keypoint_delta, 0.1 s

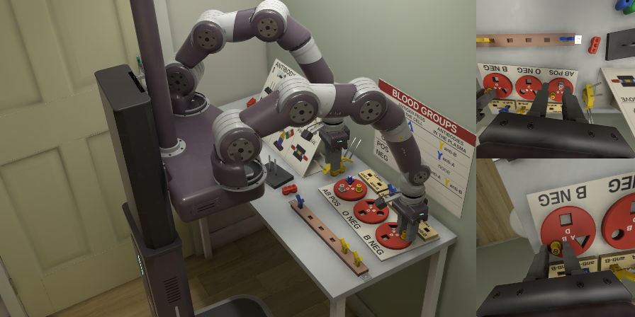R 382 1124 1153, 0 100 0, -38 0 92, 28. L 199 999 1338, 1 100 1, -28 0 96, 28. Base. Camera 1164, -5 58 81, 100 8 0

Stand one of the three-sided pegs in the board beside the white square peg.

R500491500 L500500500500500500500500500 B500500500
